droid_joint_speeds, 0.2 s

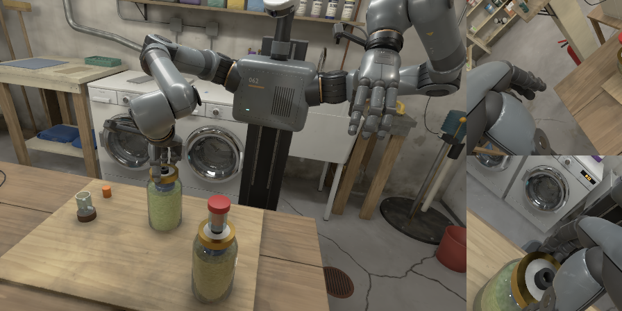R joints 97 47 -92 72 128 -113 -145, 563 -195 188, 0 -1 -100, -99 -16 0, 66, tips 16 5 124, 27 88 125, 6 89 124, -13 41 64. L joints 88 87 -53 99 -91 85 -145, 544 226 403, 0 0 -100, -100 0 0, 96, tips 17 13 122, 29 -106 123, 6 -107 125, -18 -107 121. Torso joints 613. Base. Camera 1100 115 563, -86 -20 -46, -28 96 9

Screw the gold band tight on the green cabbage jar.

[-0.10, 0.29, 0.08, -0.11, 0.63, 0.52, 1.45, 0.47, 0.003, 0.014, -0.009, -0.005, -0.019, -0.005, 0.000, -0.013, -0.007, 0.000, 0.000, -0.009, 0.00, 0.00, 0.00, -0.01, 0.00, 0.00, -0.01, 0.00, 0.000, 0.000, 0.000, 0.000, 0.000, 0.000, 0.000, 0.000, 0.000, 0.000, 0.000, 0.000, -0.003, 0.000, 0.000, 0.00]
